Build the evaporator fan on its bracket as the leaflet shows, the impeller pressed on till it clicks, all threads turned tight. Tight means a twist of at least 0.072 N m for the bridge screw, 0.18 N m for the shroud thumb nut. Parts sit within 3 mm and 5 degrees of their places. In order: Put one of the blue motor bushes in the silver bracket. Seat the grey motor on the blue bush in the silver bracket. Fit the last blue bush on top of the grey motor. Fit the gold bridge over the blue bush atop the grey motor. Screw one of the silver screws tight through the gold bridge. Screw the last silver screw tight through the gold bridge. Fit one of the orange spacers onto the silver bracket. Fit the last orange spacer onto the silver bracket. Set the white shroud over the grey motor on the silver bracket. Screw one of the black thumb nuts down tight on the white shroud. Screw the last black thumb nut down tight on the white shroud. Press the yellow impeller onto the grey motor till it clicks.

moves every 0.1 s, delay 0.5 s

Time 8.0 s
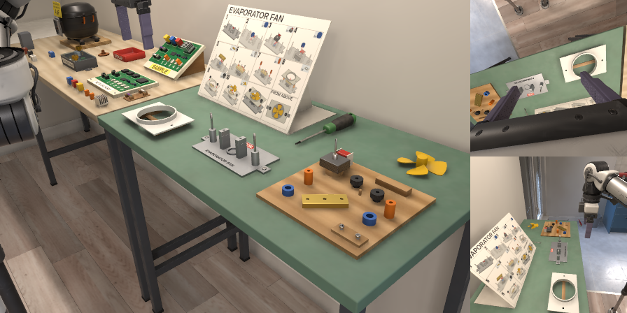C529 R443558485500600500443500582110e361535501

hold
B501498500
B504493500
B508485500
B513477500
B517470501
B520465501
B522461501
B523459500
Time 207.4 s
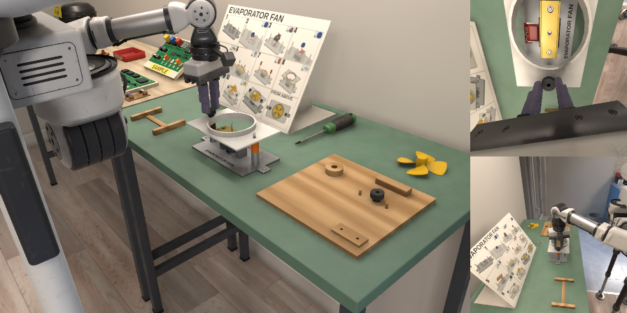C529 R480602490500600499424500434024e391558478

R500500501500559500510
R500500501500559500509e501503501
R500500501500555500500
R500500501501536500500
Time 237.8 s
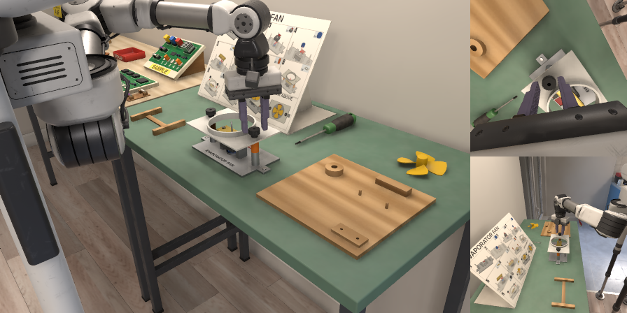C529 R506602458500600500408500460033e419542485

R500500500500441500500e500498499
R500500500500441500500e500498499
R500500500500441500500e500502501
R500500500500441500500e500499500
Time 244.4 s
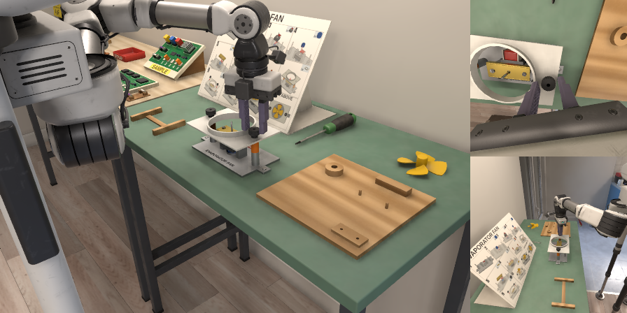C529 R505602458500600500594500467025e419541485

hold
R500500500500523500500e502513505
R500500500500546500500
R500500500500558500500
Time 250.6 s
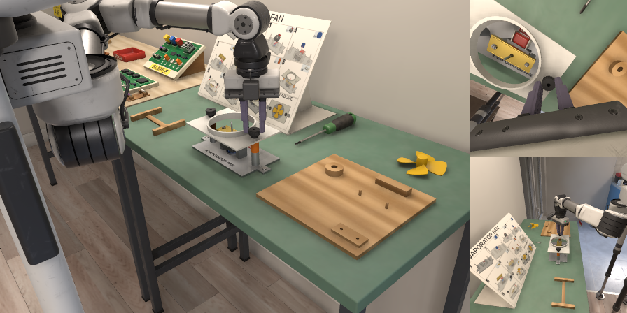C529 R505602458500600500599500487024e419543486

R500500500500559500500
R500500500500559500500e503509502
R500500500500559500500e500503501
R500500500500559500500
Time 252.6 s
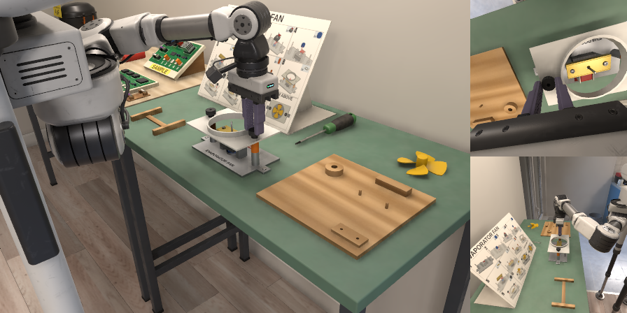C529 R505603458500600500457500590024e422559490

R500501500500477500500
R499500500500455500500
R500499500500443500500
R500499500500441500500
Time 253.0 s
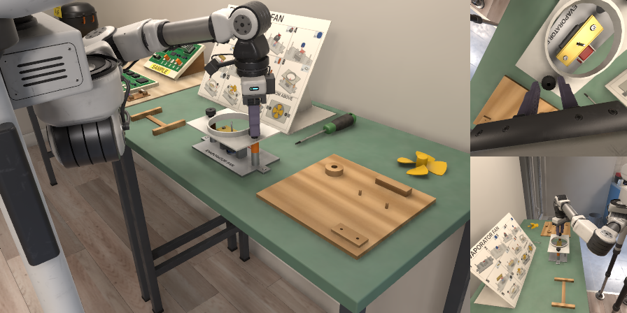C529 R506602458500600500498500600033e423562491

R500500500500441500500
R500500500500441500500e495476494
R500500500500441500500
R500500500500441500500
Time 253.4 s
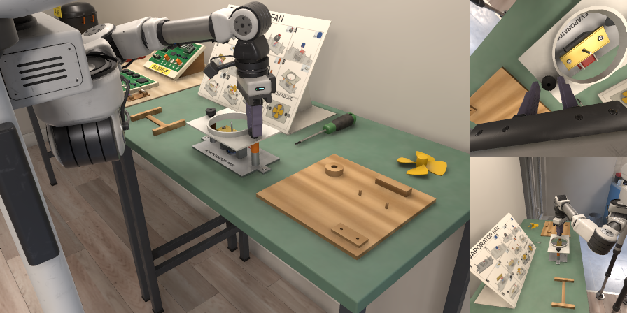C529 R505603458500600500458500591033e422558490

R500500500500441499500
R500500500500441499500
R500500500500441500500e497493498
R500500500499441500500e499499500
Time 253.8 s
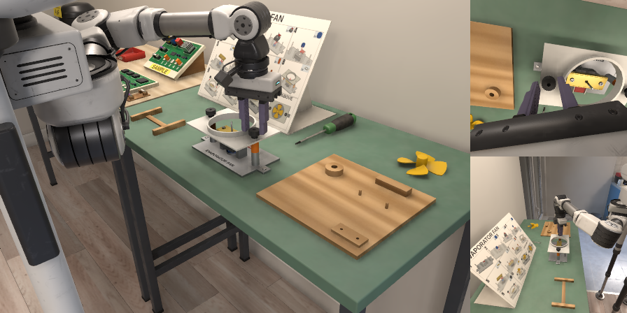C529 R506603458500600500405500531033e420548488

R500500500499441500500e499505502
R500499500500441500500e499500500
R500500500500441500500e500503501
R500500500500441500500e500498499
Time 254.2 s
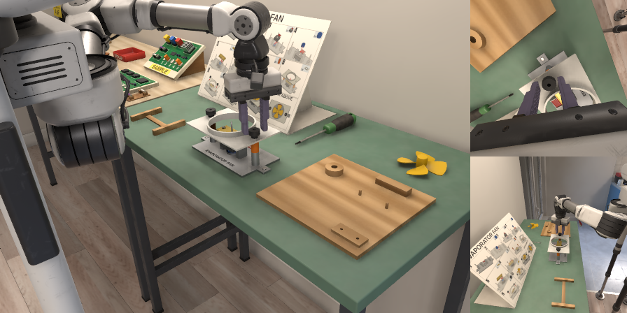C529 R506603458500600500413500450033e419541485

R500500500500441500500e500503501
R500500500500441500500
R500500500500441500500e500501500
R500500500500440500482e500498499
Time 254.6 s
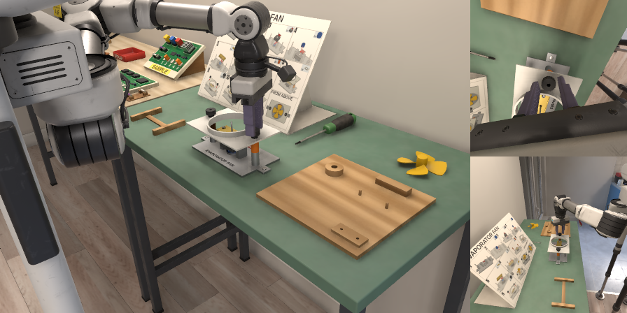C529 R505603458500600500478500402033e419542485

R500500500500441500500e500505502
R500500500500445500500e500499500
R500500500500464500500
R500500500500485500500
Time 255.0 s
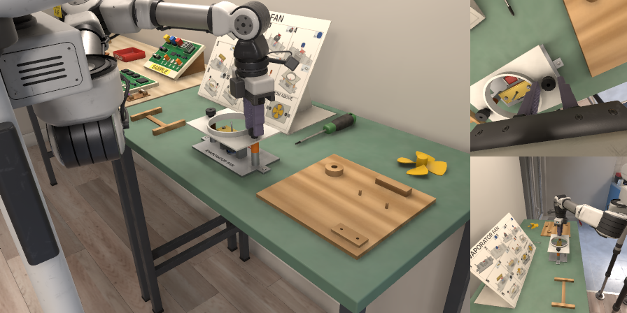C529 R506603458500600499557500418033e419541485

hold
hold
hold
R501500500500500500500
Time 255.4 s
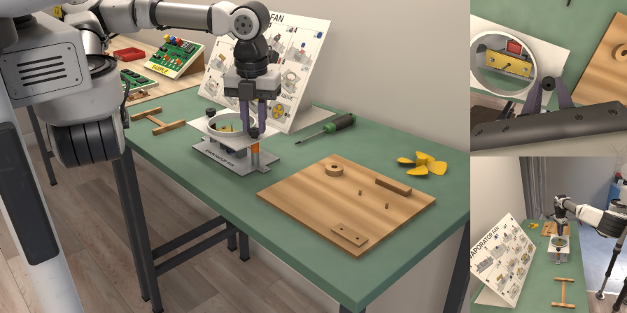C529 R505603458500600500598500483024e419541485

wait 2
R500500500500523500500
R500500500500546500500
R500500500500558500500
R500500500500559500500e504525508
R500500500500559500500
R500500500500559500500
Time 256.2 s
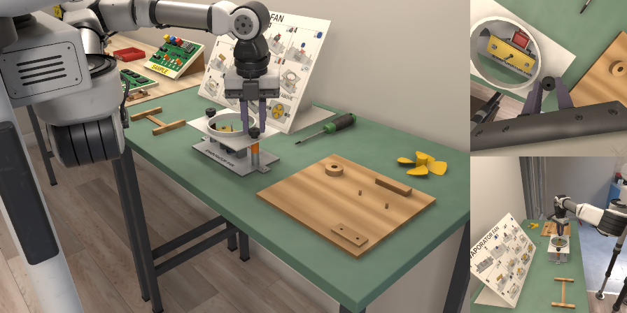C529 R505603458500600500599500487024e419542485

R500500500500559500500
R500500500500559500500
R500500500500559500500e502505501
R500500500500560500500
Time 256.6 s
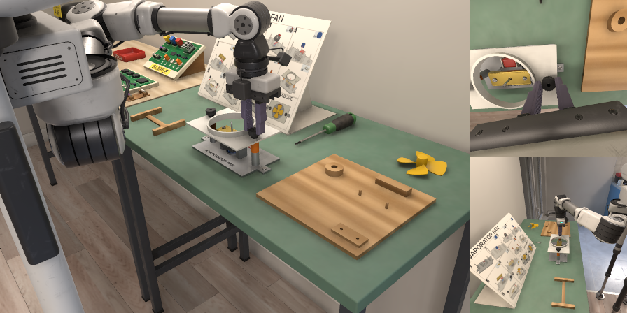C529 R505603458500600500559500419024e421552488

R500500500500560500500e500504501
R500500500500559500500e499498500
R500500500500559500500
R500500500500559500500e499499500
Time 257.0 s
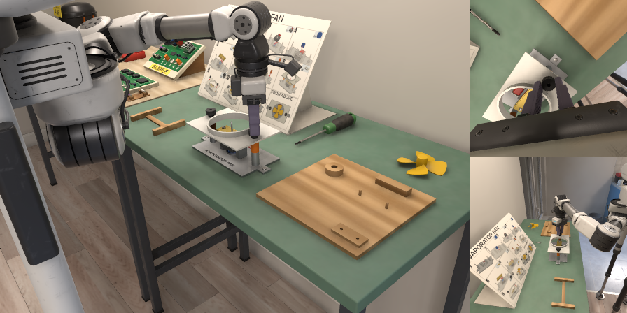C529 R505603458500600500481500402024e422558490

R500500500500559500500e500497499
R500500500500559500500
R500500500500559500500e499499500
R501500500500560500500e500498500
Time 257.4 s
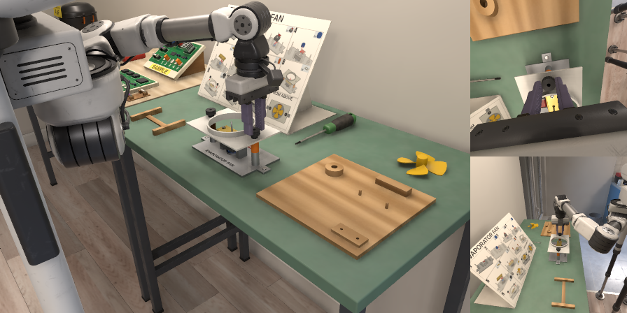C529 R505603458500600500414500448024e422558490

R501500500500560499500e500501500
R500500499500481500500e501501500
hold
hold
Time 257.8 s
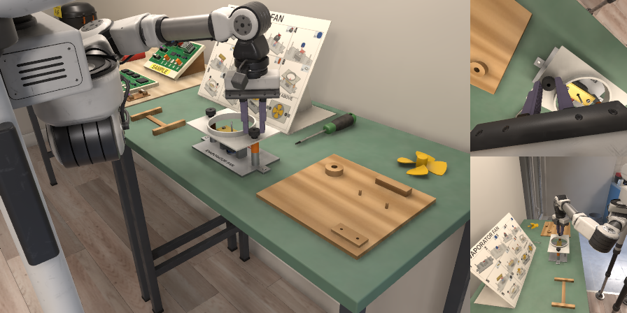C529 R505603458500600500404500528024e422559490

hold
hold
R500500499500514500500
R500500499500526500500e499491498
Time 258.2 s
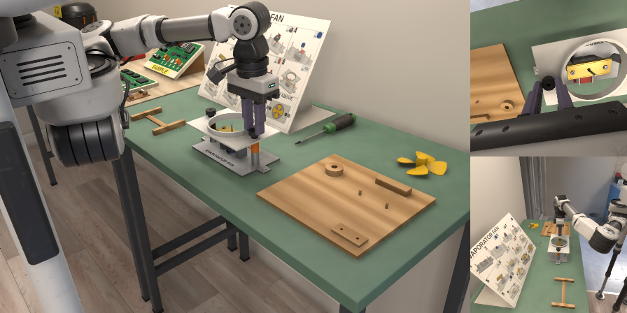C529 R505603458500600500418500558024e422558490

R500500499499523500500
hold
hold
hold
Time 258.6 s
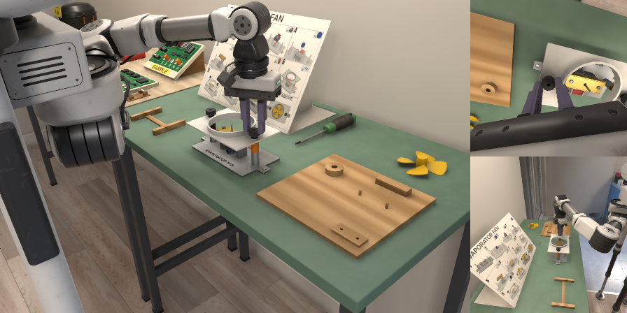C529 R505603458500600500409500542024e422558490

R500500499500501500510
hold
hold
hold
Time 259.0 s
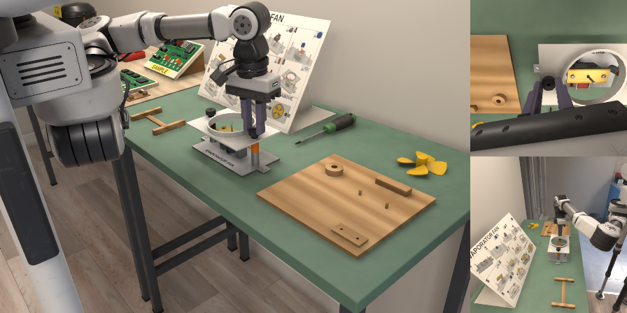C529 R505603458500600500422500563024e421556490

hold
hold
R500497500
R500493500
R505489500500498500500
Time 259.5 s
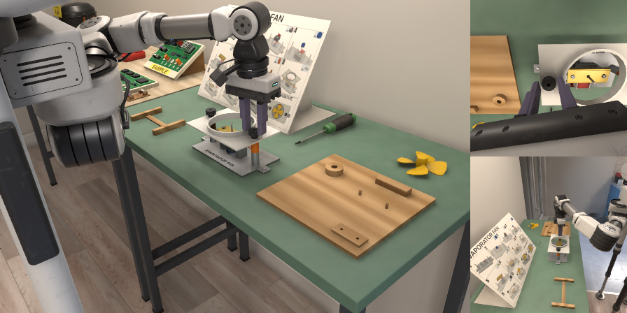C529 R505603457500600500422500563034e422556490

R515486500500493500503
R529489499500487500500
R543496498500481501500
R553503496500477501500
R557507496500476500500
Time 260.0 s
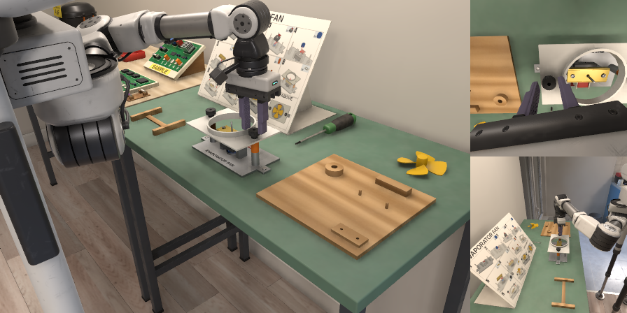C529 R505601457500600500423500563034e422555490

R556509496500476499500
R556510497501475499500
R557511497501475500500
R557511497500475500500
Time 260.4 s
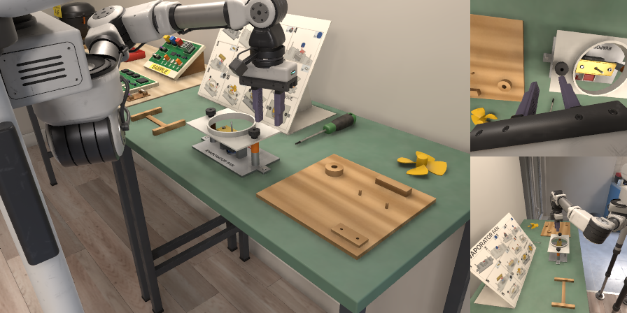C529 R519598456499600499411499546037e439549490

R557511497500475499500
R556511497501475499500
R556511496501475500500
R556512496500475500500
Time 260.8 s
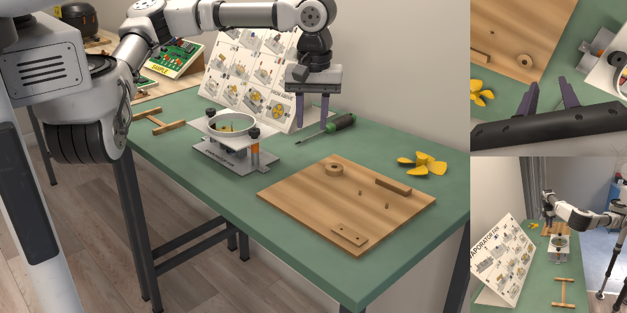C529 R542601454499600500401499513037e461547486

R556513497500476499500
R554514498501476499500
R546515498501479499500
R534516498501485500500
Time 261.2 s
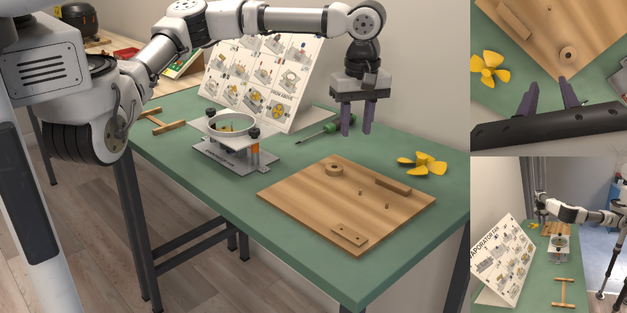C529 R565605451499600500402499478037e482549477

R520513499500491500500
R508507500
hold
hold
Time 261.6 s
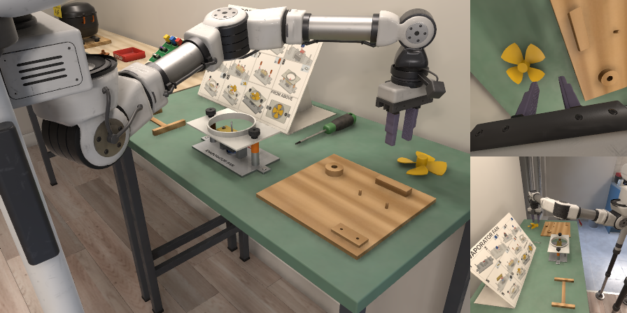C529 R587610449499600499415499447037e500554464

hold
R504507501501500499500
R506513501
R505517500
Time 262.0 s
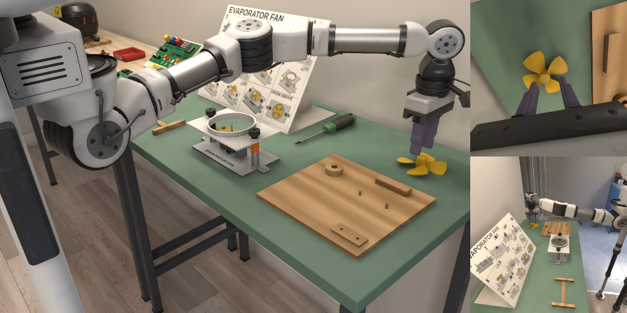C529 R594614448499600499422498438037e505556460

R502515500
R500509500
hold
R500500500
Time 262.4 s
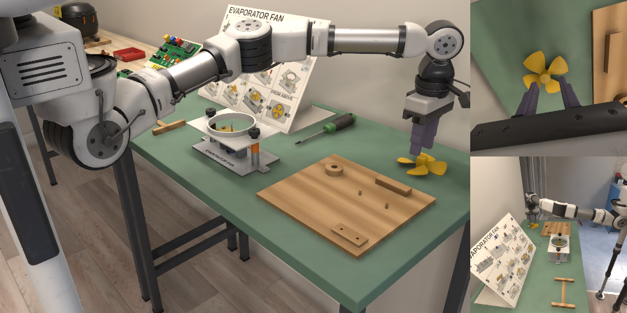C529 R595615448500600500422500438037e506558460

R500500501500500500473
hold
R500500500
hold
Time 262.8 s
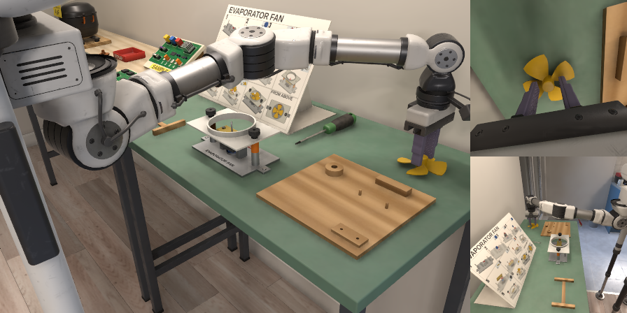C529 R596620448500600500422500438037e506560460

hold
hold
hold
hold
R500495500
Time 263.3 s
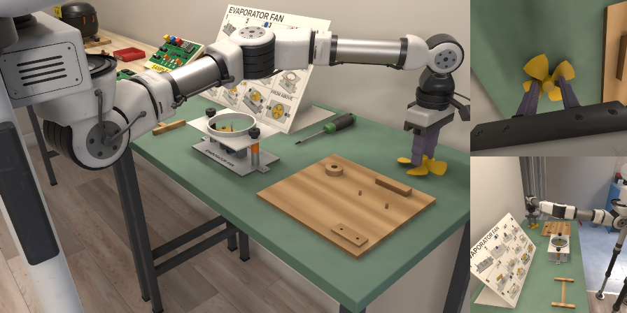C529 R596620448500600500422500438021e506560460

R499489500
R492478502
R482470504
R468469507
R457474509
R449481511
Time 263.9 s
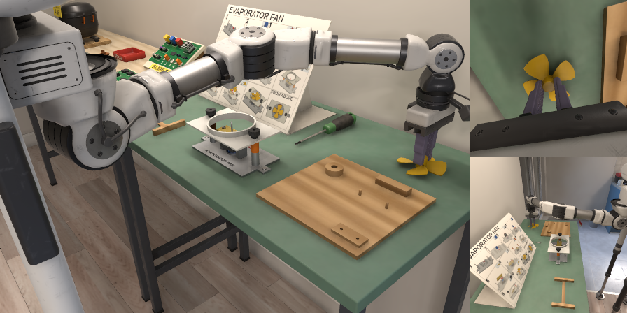C529 R596619448500600500422500438020e506559460

R446486511
R445489511
R445489510e447485521
R445490511e446486517
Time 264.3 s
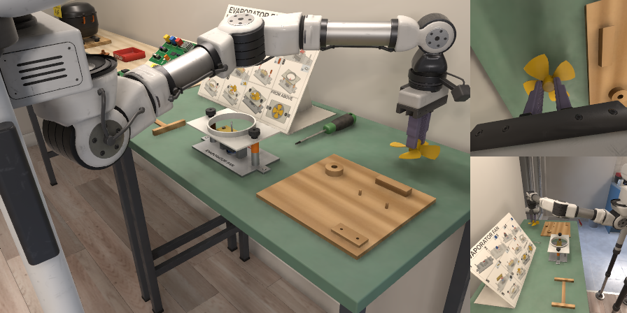C529 R587608451500600500422501438020e495551468

R445490511
R445490511
R445489511499500500500
R445489511
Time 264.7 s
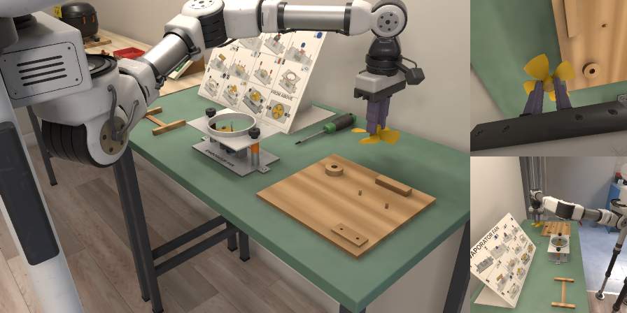C529 R565603456500600500422500438020e475545480

R445490511
R445490511
R444490511
R444491511
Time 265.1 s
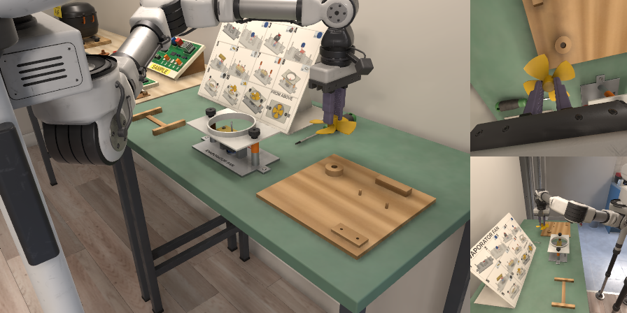C529 R543599461500600500422500438020e453541485

R445493511
R448498511
R453505510
R468512506
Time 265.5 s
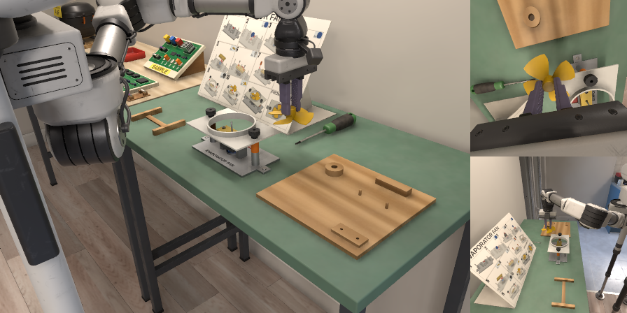C529 R521594467500600500422500438020e429539486

R483517503
R494513501
hold
hold
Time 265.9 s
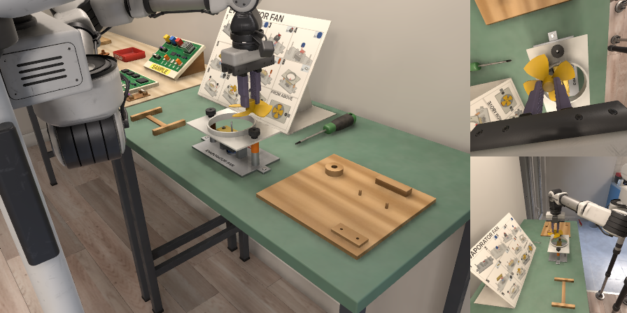C529 R499593472500600500422500438020e407542482

hold
R501501501
R502503501
R501505501
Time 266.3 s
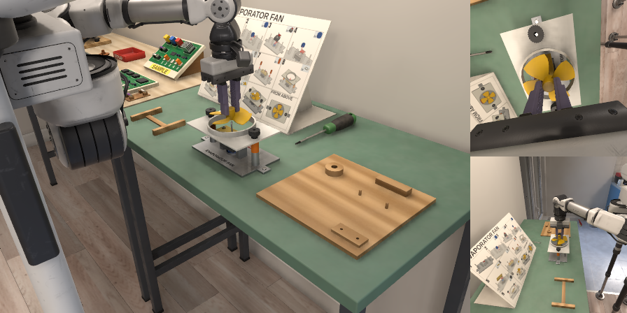C529 R492598473500600499422499438020e402545481

R501505501
R500505500
R500505500
R500506500
R500506500
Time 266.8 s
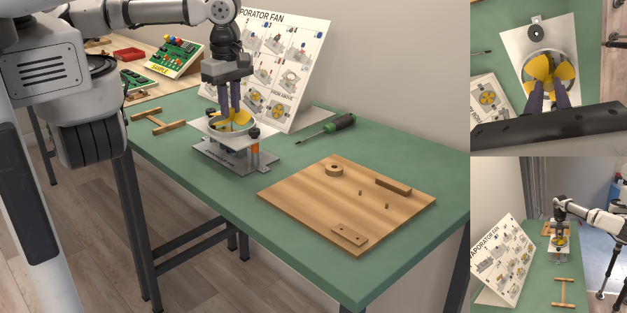C529 R493599474500600499422499438020e403545481

R500506500
R500505500
R500504500
hold
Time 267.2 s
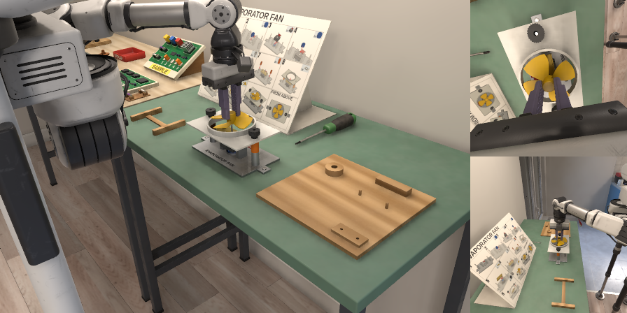C529 R493601474500600499422499438020e403546482

hold
R500502500
R500503500
R500505500
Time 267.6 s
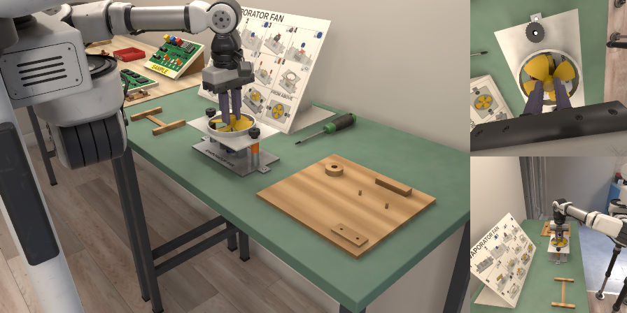C529 R493603474500600499422499438020e403547482

R500507500
R500509500
R500511500
R500513500
R500515500
R500516500
R500518500
R501501501
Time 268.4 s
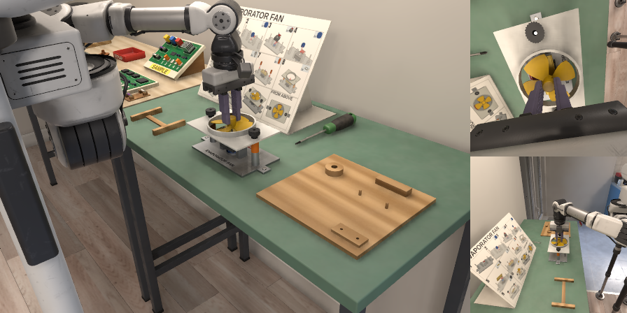C529 R493603474500600500422500438020e403547482

hold
hold
R500500499501500499500
hold
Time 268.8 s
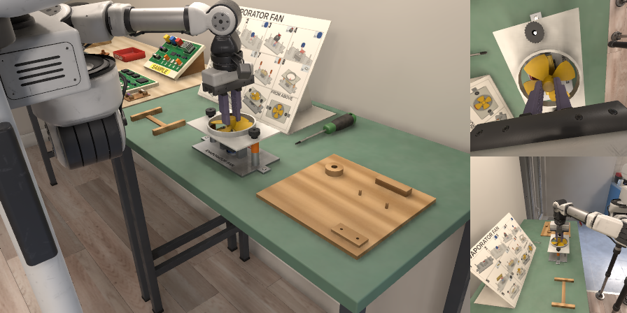C529 R493604474500600500422500438020e403548482

hold
R500498500
hold
R500498500
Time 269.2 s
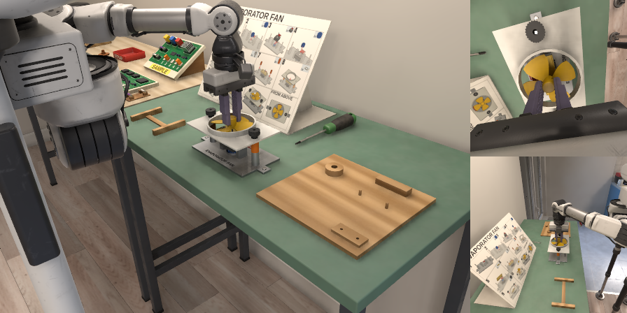C529 R493604474499600499422499438020e403547482

hold
hold
R500500500
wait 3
R500499500500500500510
hold
hold
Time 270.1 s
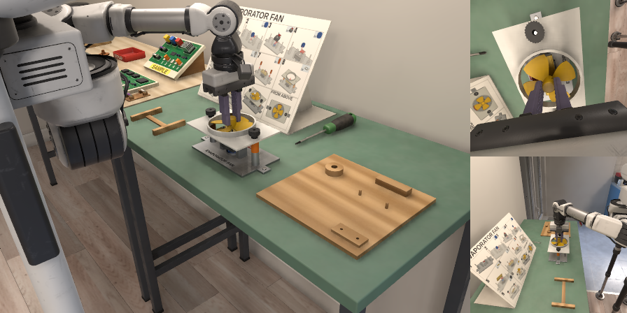C529 R493604474500600500422500438020e403547482

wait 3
R500497500500500500510
R500488500
R499477500
R499466500
R500459500
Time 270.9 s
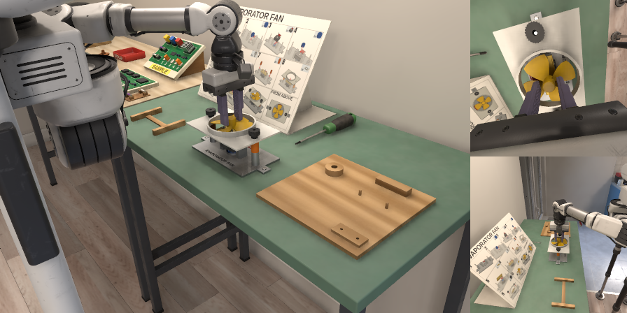C529 R493604474500600500422500438030e403547482

R500456500
R500459500
R500468500
R500479500
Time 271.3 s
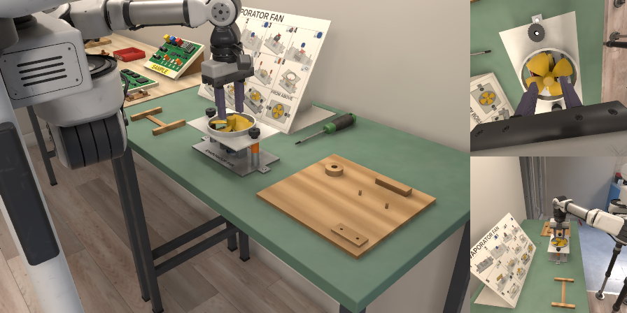C529 R493595474500600500422500438040e403544481

R500490500
hold
R500500500
hold
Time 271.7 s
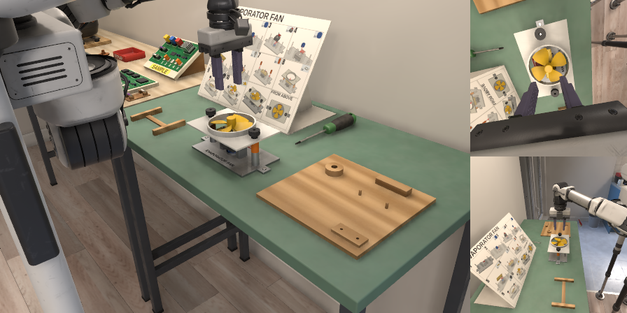C529 R493579474500600500422500438040e404537478

hold
hold
hold
hold
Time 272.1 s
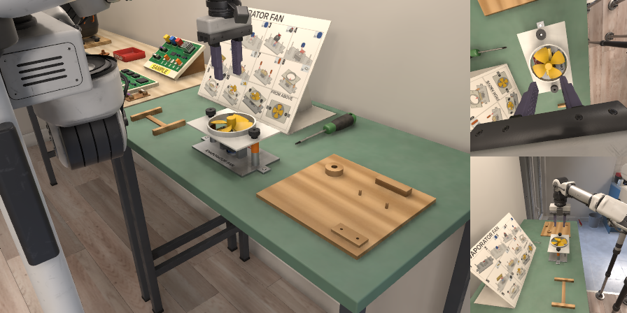C529 R493576474500600500422500438040e404536478

hold
hold
hold
hold
